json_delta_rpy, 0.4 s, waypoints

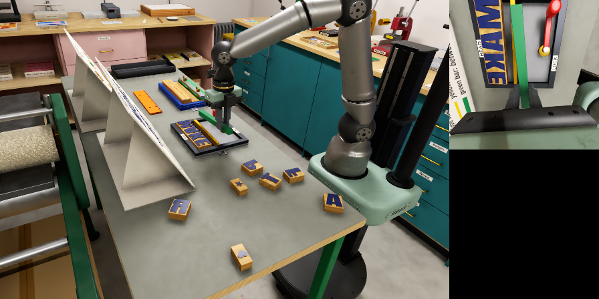R 436 -205 82, 0 4 -100, -100 -9 0, 17. Base. Camera 891 556 556, -44 -72 -54, -87 50 5

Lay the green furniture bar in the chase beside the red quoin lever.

{"arm": {"position": {"x": -4.7, "y": -27.4, "z": -18.9}, "rotation": {"roll": -0.1, "pitch": 0.3, "yaw": -5.3}, "grip": 0.09}, "base": {"forward": 0.0, "left": -0.4, "turn_left": 0.0}}
